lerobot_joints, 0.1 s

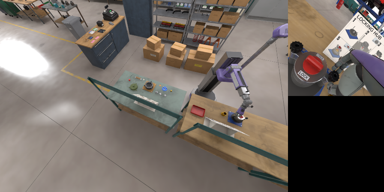R joints -5 89 88 -13 -55 24, 725 38 145, -1 1 -100, 97 -25 -2, 31, tips 15 24 122, 24 70 123, 6 70 123, -8 31 76, -18 31 67. Torso joints 711. Base. Camera 1362 -1116 1626, -45 -16 -88, -17 98 -9
{"j1.pos": -4.9, "j2.pos": 88.7, "j3.pos": 88.2, "j4.pos": -13.3, "j5.pos": -54.8, "j6.pos": 23.8, "grip.pos": 34, "thumb_x.pos": 14.9, "thumb_y.pos": 24.1, "thumb_z.pos": 121.7, "index_x.pos": 24.0, "index_y.pos": 70.5, "index_z.pos": 122.7, "middle_x.pos": 6.5, "middle_y.pos": 70.5, "middle_z.pos": 123.0, "ring_x.pos": -8.3, "ring_y.pos": 30.6, "ring_z.pos": 76.2, "little_x.pos": -17.6, "little_y.pos": 30.7, "little_z.pos": 67.1, "t1.pos": 710.6, "forward.pos": 0.0, "left.pos": 0.0, "turn_left.pos": 0.0}

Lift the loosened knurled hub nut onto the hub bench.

{"j1.pos": -9.9, "j2.pos": 88.7, "j3.pos": 114.3, "j4.pos": -31.4, "j5.pos": -67.9, "j6.pos": 60.0, "grip.pos": 34, "thumb_x.pos": 14.9, "thumb_y.pos": 23.9, "thumb_z.pos": 121.9, "index_x.pos": 24.0, "index_y.pos": 70.9, "index_z.pos": 122.7, "middle_x.pos": 6.3, "middle_y.pos": 70.4, "middle_z.pos": 122.4, "ring_x.pos": -8.9, "ring_y.pos": 30.9, "ring_z.pos": 77.8, "little_x.pos": -17.6, "little_y.pos": 31.7, "little_z.pos": 69.1, "t1.pos": 710.6, "forward.pos": 0.0, "left.pos": -0.1, "turn_left.pos": 0.0}
